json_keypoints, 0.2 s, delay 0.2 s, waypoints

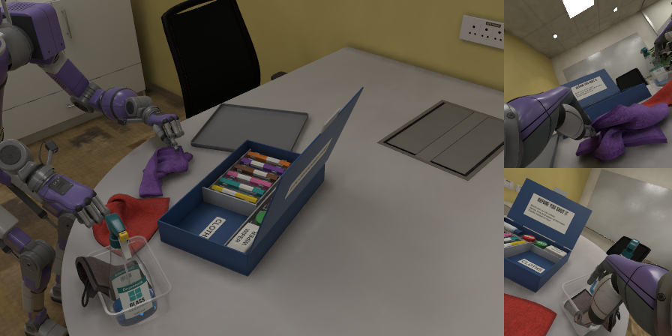R 608 -320 133, 29 12 -95, 94 -21 26, 37, tips 15 11 125, 15 83 126, 6 43 74, -10 40 66. L 563 128 49, 59 -45 -67, -67 20 -72, 0, tips 15 -38 126, 16 -53 126, 6 -44 64, -10 -42 57. Base. Camera 1231 -1020 847, -29 78 -56, 95 32 -4
{"right": {"points": [573.1, -334.5, 246.9, 580.9, -314.1, 125.4, 635.0, -325.9, 140.5], "thumb": [15.2, 10.6, 124.5], "index": [15.1, 82.8, 125.8], "middle": [6.3, 43.3, 73.8], "ring": [-10.0, 40.4, 66.0]}, "left": {"points": [492.2, 182.0, 129.5, 555.9, 130.3, 41.4, 569.3, 126.4, 55.7], "thumb": [14.9, -38.4, 125.8], "index": [16.3, -52.9, 126.0], "middle": [6.2, -44.0, 63.8], "ring": [-10.0, -42.1, 56.5]}, "base": [0.0, 0.0, 0.000]}

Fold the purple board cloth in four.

{"right": {"points": [573.7, -335.6, 246.1, 580.9, -314.4, 124.7, 635.4, -326.2, 139.6], "thumb": [15.3, 10.4, 124.5], "index": [15.1, 83.0, 125.8], "middle": [6.3, 43.7, 72.9], "ring": [-9.9, 40.3, 66.3]}, "left": {"points": [490.8, 178.3, 180.5, 555.0, 126.2, 92.9, 568.4, 122.1, 107.5], "thumb": [17.7, -64.9, 115.1], "index": [21.2, -27.6, 115.1], "middle": [6.1, -44.7, 63.5], "ring": [-9.9, -42.7, 55.8]}, "base": [0.1, 0.0, 0.000]}
